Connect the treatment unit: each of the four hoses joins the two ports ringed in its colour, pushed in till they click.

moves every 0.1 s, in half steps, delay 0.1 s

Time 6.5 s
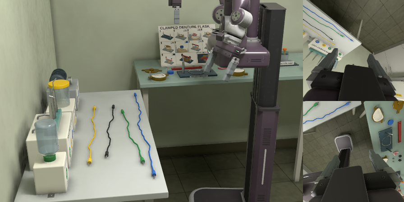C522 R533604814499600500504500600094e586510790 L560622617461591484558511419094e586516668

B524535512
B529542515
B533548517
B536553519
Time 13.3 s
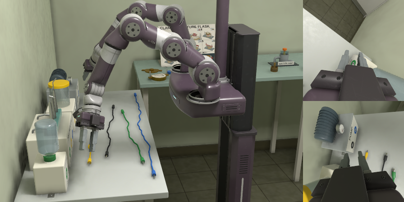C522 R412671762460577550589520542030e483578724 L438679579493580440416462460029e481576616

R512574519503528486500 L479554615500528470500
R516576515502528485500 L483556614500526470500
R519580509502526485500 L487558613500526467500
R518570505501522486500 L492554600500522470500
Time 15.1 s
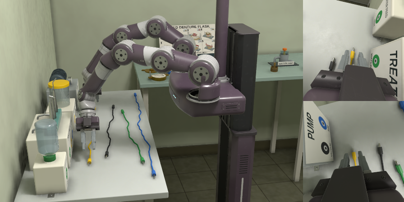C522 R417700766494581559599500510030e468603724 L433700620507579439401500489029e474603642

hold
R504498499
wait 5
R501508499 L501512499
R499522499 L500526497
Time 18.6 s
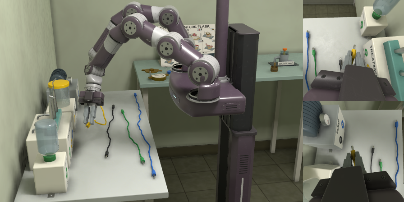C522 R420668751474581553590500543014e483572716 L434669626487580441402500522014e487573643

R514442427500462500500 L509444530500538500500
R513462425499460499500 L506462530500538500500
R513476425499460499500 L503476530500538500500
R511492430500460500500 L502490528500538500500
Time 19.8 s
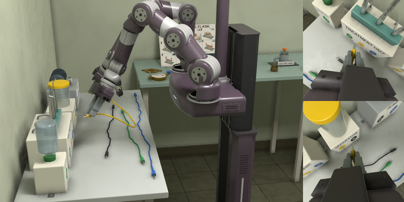C522 R424673712443580516526500596014e500572708 L432673643447579470451501587014e494567646

R491568464499462501500 L488566508503538500500
R494556476499470501500 L490556504501528501500e468540494
R494540484499478501500 L491542502500522500500e470530497
R493530490500482500500e501524504 L493532501501518501500e476526495
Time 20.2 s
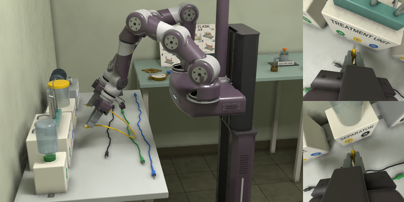C522 R422685706441580503505500600014e501586709 L430685644442580482472501596014e488575645

R493530493500482500500e483526505 L493532498501516501500e481528491
R492532491499482501500 L492532500501516501500
R490544490499482501500 L489542500500516500500
R488548490499482501500 L487546498500516500500
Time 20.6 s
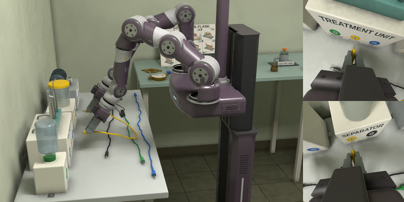C522 R420693705441581496492499600014e497592710 L428693645440580490483500599014e483582643

R489542491e449520504 L487542498500510500500
R492530494500496500500e465518500 L490532498e487522498
R497518497e479512498 L496518498
R499508499e483508499 L500508497
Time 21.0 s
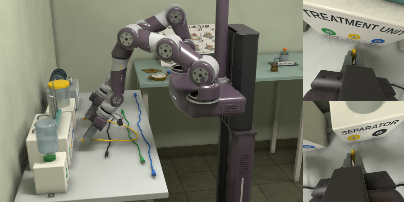C522 R418701704441581493487500599014e489596710 L425701644440580492488500599014e480588642

Re489502500
hold
hold
hold
hold
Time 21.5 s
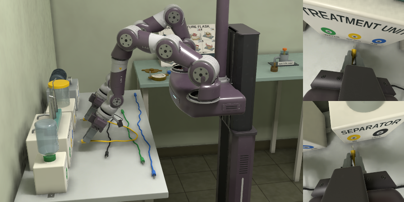C522 R417701704441581493487500599014e488596710 L425701644440580492488500599014e480589642

hold
R494496505 L490498495
R483496511 L479500489
R477498508 L474500489
R479498503 L473500492
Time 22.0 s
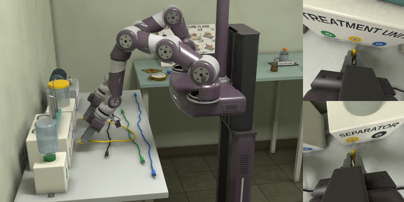C522 R414701706442581493487500599014e486596711 L421702643440580492488500599014e479590641

R483496499 L480496496
R487496498 L487496498
R492496497 L492498497
R490496498 L489498497
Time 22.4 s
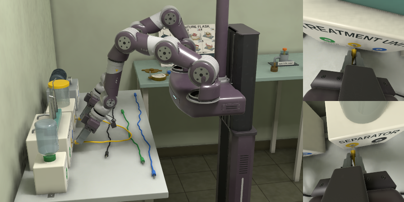C522 R411701706441581493488500599014e484597711 L418701642440580492487501599014e478591640

R493498498
hold
hold
L496498498501502501500
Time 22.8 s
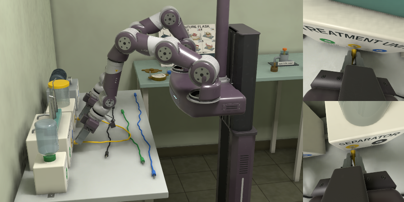C522 R410701706441581493488500599014e483597711 L417701642441580492487501599014e478591639

hold
hold
hold
hold
R500498497
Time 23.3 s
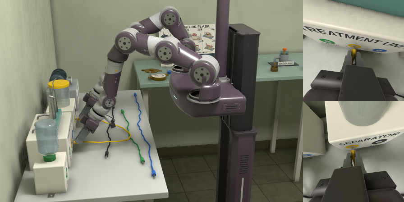C522 R410701706441581493488500599014e483597711 L417701642441580493488500599014e478591639

hold
hold
R489498497500498503500 L485498498500500503500
R478496496 L475496499500500506500
R470492495500500506500 L468494497501500507500
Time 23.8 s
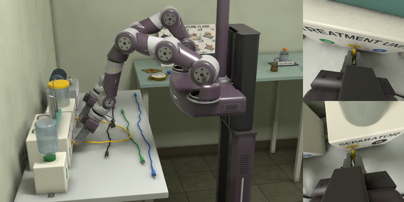C522 R409701706441581493487500599014e482598711 L416701642440580493488500599014e477592639

R468490494500500508500 L466492499500500508500
R468490494498500510500 L462492497
R462490494 L458492498500500511500
R459490494498498510500 L455492498
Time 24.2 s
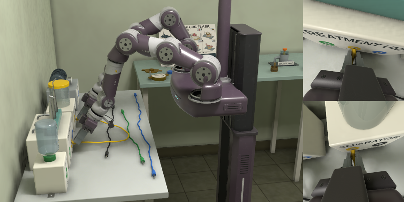C522 R408701705441580493488500599014e481599711 L415701642441580492488500599014e477593638

R458490493 L452492498501500513500
R456490494
R455492493 L458494498
R456490494 L455492498
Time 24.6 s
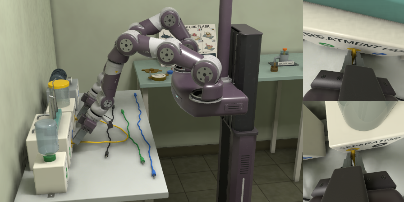C522 R407701705441580493487500599014e480599711 L414701641440579493488500599014e476593638

R458488493 L455490498
R458488493
L455492498
R459490494
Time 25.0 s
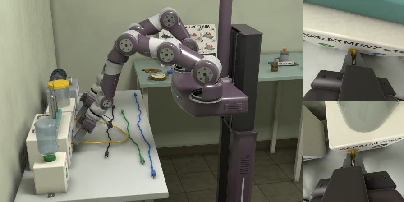C522 R407701705441581493488500599015e480599710 L414701641440580493488500599014e476594638

hold
hold
R476494495498500507500 L475494499500500508500
R492496497498500504500 L490496501500500503500
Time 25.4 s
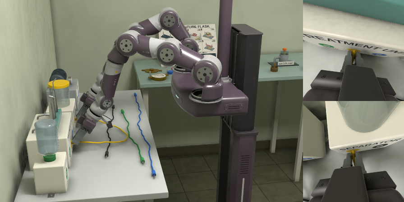C522 R407701705441580493487500599015e480599710 L414701641440580493488500599014e476593638

R501498499499500501500 L501498501
R509500498500500500500 L508500500501500501500
R509500498 L508500500500500500500
R509500498 L508498500
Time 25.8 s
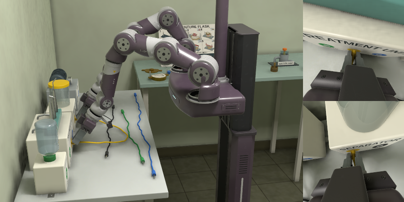C522 R407701705441580493488500599015e482598711 L414701641440579492488500599014e477592639

hold
hold
L504496499500500500500 B500500500
hold
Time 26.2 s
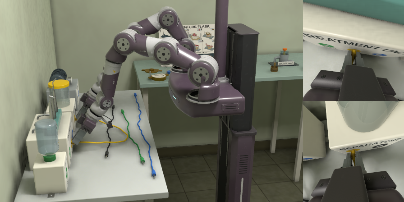C522 R407701705441580493488500599015e482598711 L414701641440579492487500599014e477592639

hold
hold
R510500499500500497516 L504496499500500500516
hold
hold
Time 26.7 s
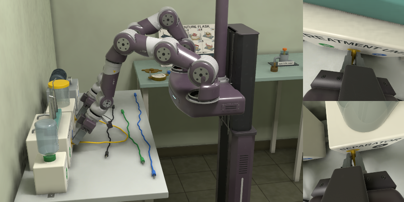C522 R408701705441581493488500599031e482597711 L414701641440579492487500599030e477591639

hold
R504496499 L504496499
R513486499 L515488502
R525474504 L530476503
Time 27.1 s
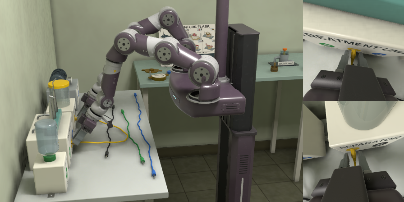C522 R408701705442581493488500599031e483596711 L415701641440579492487500599030e478590639

R541464509501504501500 L545466502500496500500
R550462513501510501500 L555464498500488500500
R553468519500520500500e544470497 L561470492500476500500e515478508
R554478526500530500500 L563478485500466500500
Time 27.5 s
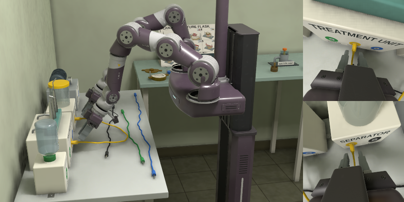C522 R416694708441580496492500600031e491590711 L424694642440579489482500598030e482582642

R554484532501534501500 L564484484499462499500
R555488536503534500500e502464496 L567488481499460499500e515490516
R554490540503534500500 L569490480500460500500
R554492543501534499500 L570492479500460500500
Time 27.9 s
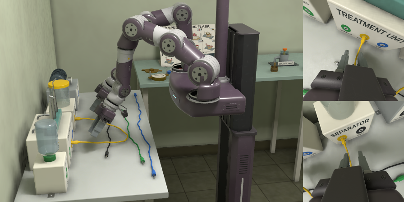C522 R427691714441580509515500599031e494583710 L437691639445580474457500590030e487578647

R554494543500534500500 L572494477500460500500
R552494544501534501500 L572496474500460500500
R551496546503536500500 L572498474499460499500
R549498547503536500500 L572498474499460499500
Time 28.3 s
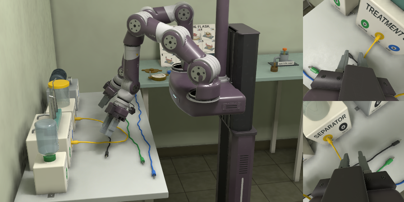C522 R437690723444580523538500592031e496579711 L451690635454580460434499575030e491576652

R545498546503534500500 L569498474500462500500
R543498547501534501500 L569500474500462500500
R542498546501534501500 L566502474500460500500
R541500544503534500500 L565502476499460499500
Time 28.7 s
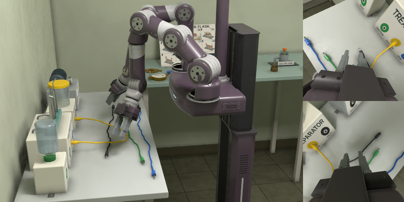C522 R446690733451579536559500580031e496578712 L465690630467580450416499554030e493575655

R538502541503534500500 L562502476500460497500
R534504540501534501500 L558504477501462499500
R531504537501534501500 L553506478500462500500
R528506534501534499500 L549508479500462500500
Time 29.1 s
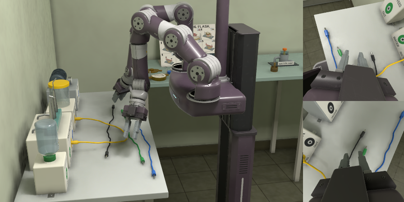C522 R453691742461579547577500564031e494579714 L477691625482580443404499529030e493576656

R526508531501534499500 L545510481500460500500
R520510528501532501500 L539512483500462500500
R518514522501532501500 L532514487501462499500
R515516516501532501500 L526518490501464499500
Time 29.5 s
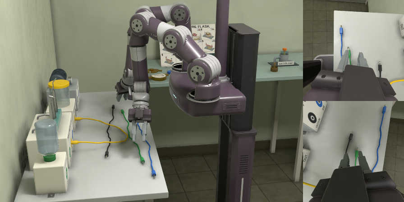C522 R457693749473579555590500544031e490581715 L486694622499580440400499502030e491578654

R511516512501528501500 L517518492500468500500
R508516506501522501500 L512518495500476500500
R506514503500514500500 L507514496500484500500
R506510500500508500500 L506512497500490500500
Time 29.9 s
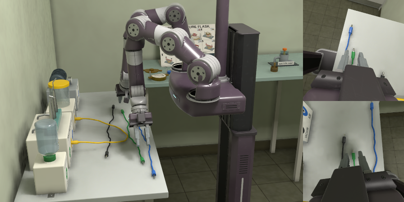C522 R459697751483578560597500526031e486585715 L489698621511580441402500481030e487582653

R503508500 L504510499
R501506499 L501508499
hold
L501500499
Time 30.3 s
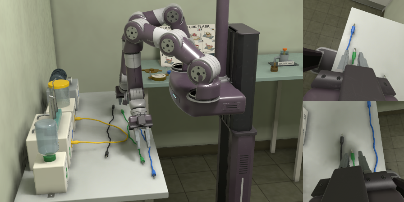C522 R459699752485579560597500524031e485587715 L489700621513580442403500478030e486584653

hold
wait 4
R497510497501500499497 L499512499500500500497
R493526495 L493526498
R490538495 L493540498
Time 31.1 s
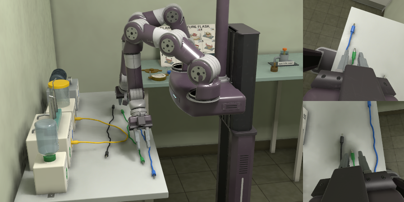C522 R459701751485578560597500524028e483590715 L489701621513580442403500478027e485587653

R492542497501500501500 L493544498500498500500
R497538497 L497540500
R501530499 L500532500
R503518497 L501520499
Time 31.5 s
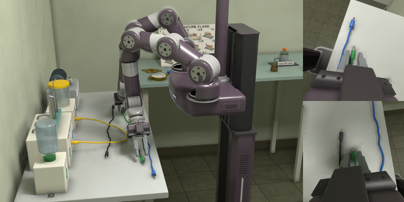C522 R457709751485578561597500524028e480598714 L487710621514580441403500477027e483595654

R503510497 L503510497
R503502497500500500500
hold
hold
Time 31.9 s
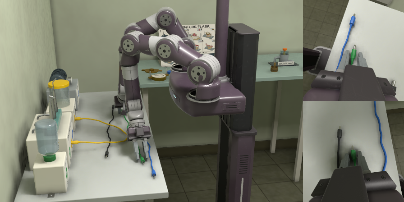C522 R457712751486578561597500524028e480599714 L487712620514580442403500477027e482597654

R501498499500500500473 L501500499500500500473
hold
hold
L503498500
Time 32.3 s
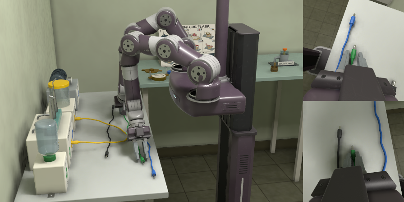C522 R457712751486578561597499524014e480599714 L487712620514580441403500477027e482597654

hold
hold
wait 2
R503480497 L500480497
R503460494 L500460497
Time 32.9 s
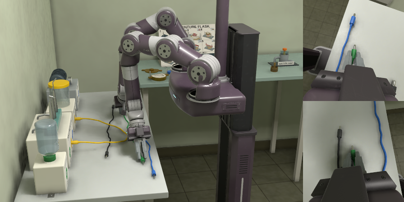C522 R457711751486578561597499524014e480598714 L487712621514580441403500477014e483596653

R503436486500498500500 L502438496501504501500
R504420478500496500500 L502422493500508500500
R503406462501488501500 L496408490500514500500
R503404451501480499500 L493404487499522499500
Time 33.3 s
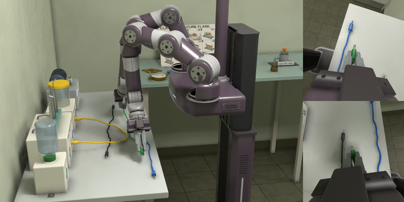C522 R457698747483578560597500526014e485583711 L487698620511580442402500481014e487580651

R502406438501474499500 L491406481499528499500
R503414429501474499500 L487416480499532499500
R499422416500472500500e565436462 L480424475500534500500
R495430409500472500500 L476432474499534501500
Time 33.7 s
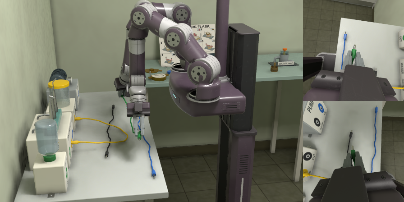C522 R458679734473577557590500544014e497567703 L484680617499581441400500502014e497563645

R494440402500470500500 L473440473499534501500
R493448398499470499500 L470448473499536499500
R489458393499468499500 L469456472499536499500
R486464390499468499500 L466464469499536501500e531472460
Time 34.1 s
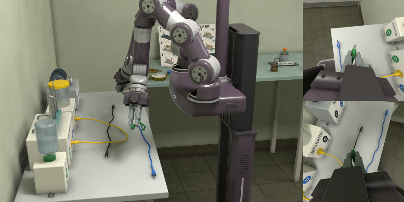C522 R457667713461578550579500562014e506559696 L478668611485580443404501526014e505554637

R485472386500466500500 L463474469500538503500e527482456
R485480386500466500500 L463480469500538500500
R482490386500466500500 L460486469500538500500
R478496384499466499500 L459494467500538500500
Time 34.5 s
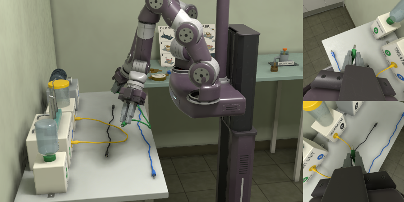C522 R454662690451577540562499578014e509558688 L470663604470580449414500552014e509550628

R475504387499466499500 L457504469501538501500
R473510386497464500500 L455508469501538501500
R473516389499464501500 L455516469500538503500
R473522391499464501500 L455522469499538501500
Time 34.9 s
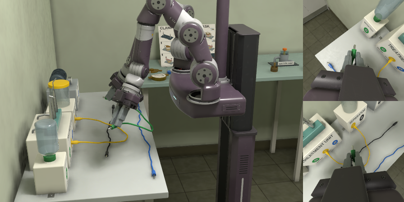C522 R449663667443578527541499591014e508562678 L460664597457580459432500573014e507552619

R470528394497464500500 L456528470500540500500
R470536400499464499500 L454534471500540500500
R468542404499464501500 L454540471501538501500
R468548410499464501500 L454546471501538501500
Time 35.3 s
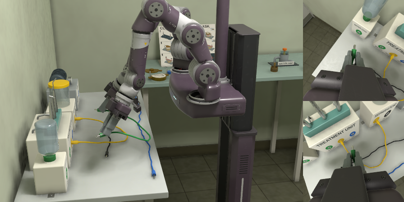C522 R443670645438578512518499598014e503570669 L451671590447580473455501589014e501559608

R469554417497466500500 L456552473501538501500
R468560424497466500500 L457560477501538501500
R466568431497472500500 L457568480500530500500
R464576438499480501500 L458576481500520500500
